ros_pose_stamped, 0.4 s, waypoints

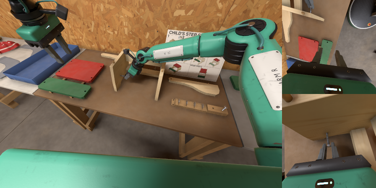R 651 131 79, 13 54 -83, 97 -23 1, 17. L 480 328 323, 17 1 -99, -98 15 -16, 44. Base. Camera 132 7 538, 63 4 -77, 6 -100 0
right_pose: {position: {x: 0.6506, y: 0.1309, z: 0.0793}, orientation: {x: -0.749, y: -0.594, z: -0.231, w: 0.180}}
right_gripper: {position: 0.0167}
left_pose: {position: {x: 0.4800, y: 0.3284, z: 0.3226}, orientation: {x: -0.651, y: 0.755, z: -0.051, w: 0.067}}
left_gripper: {position: 0.0439}
base: {forward: 0.0000, left: 0.0000, turn_left: 0.000}

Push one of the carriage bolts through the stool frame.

right_pose: {position: {x: 0.6568, y: 0.1547, z: 0.0783}, orientation: {x: -0.749, y: -0.594, z: -0.231, w: 0.180}}
right_gripper: {position: 0.0000}
left_pose: {position: {x: 0.4801, y: 0.3283, z: 0.3226}, orientation: {x: -0.651, y: 0.755, z: -0.051, w: 0.067}}
base: {forward: -0.0001, left: -0.0001, turn_left: 0.000}
